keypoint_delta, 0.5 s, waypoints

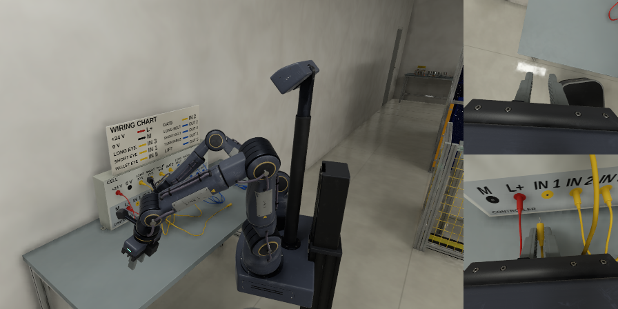R -409 794 1277, -57 71 41, 58 0 81, 12. L -276 637 718, -33 93 17, 46 0 89, 26. Base. Camera 890, 1 37 93, 100 -2 0

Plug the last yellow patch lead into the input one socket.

R488502509506500509493500490 L501500499498500502498500502 B500500500
